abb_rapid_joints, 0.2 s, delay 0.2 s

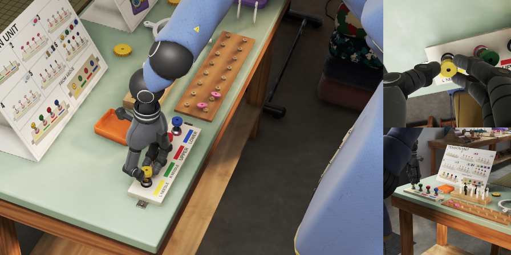R joints 137 -9 -119 111 -40 31 -55, 536 240 933, 0 -1 -100, -6 -100 1, 16, tips 0 -21 177, 15 18 178, -15 18 177. Torso joints 543. Base. Camera -86 1071 2071, 37 -62 -69, -82 -56 6
MoveAbsJ [137.4,-8.5,-119.4,111.4,-39.6,31.2,-54.9], vmax, fine, tool0;
g_MoveTo 16.0;
Set_thumb [0.0,-20.6,176.5];
Set_index [15.2,17.5,178.0];
Set_middle [-15.2,18.1,177.0];
Set_torso [543.3];
Set_base [0.0,0.0,0.0];

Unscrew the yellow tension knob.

MoveAbsJ [142.4,-11.1,-124.4,112.2,-30.2,32.6,-99.9], vmax, fine, tool0;
g_MoveTo 1.2;
Set_thumb [0.0,-11.7,173.7];
Set_index [15.2,11.1,175.6];
Set_middle [-15.2,14.6,176.2];
Set_base [0.0,-0.1,0.0];
